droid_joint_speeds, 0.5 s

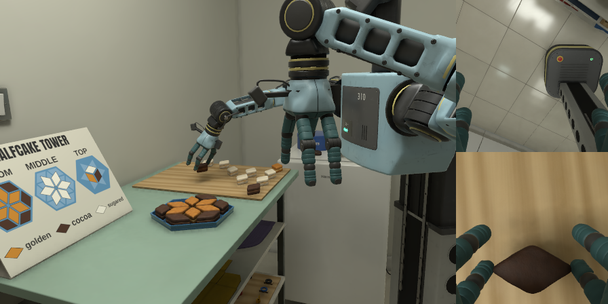R joints 101 85 -111 101 -116 63 -32, 508 -511 84, 40 -27 -87, -55 -83 0, 69, tips 19 -43 131, 19 42 131, -19 44 131, -19 -44 131. L joints 119 81 -90 119 -71 113 -48, 359 336 271, 0 0 -100, 0 -100 0, 112, tips 19 66 131, 19 -66 131, -19 -66 131, -19 66 131. Torso joints 727. Base. Camera 545 885 419, -11 -97 -21, -99 12 -4

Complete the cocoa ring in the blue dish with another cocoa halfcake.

[0.07, -0.73, -0.10, -0.07, 0.03, 0.38, 0.98, 0.38, 0.000, 0.000, 0.000, 0.000, 0.000, 0.000, 0.000, -0.002, -0.001, 0.000, 0.003, 0.000, 0.00, 0.00, 0.00, 0.00, 0.00, 0.00, 0.00, 0.00, 0.000, 0.000, 0.000, 0.000, 0.000, 0.000, 0.000, 0.000, 0.000, 0.000, 0.000, 0.000, 0.000, 0.000, 0.000, 0.000]
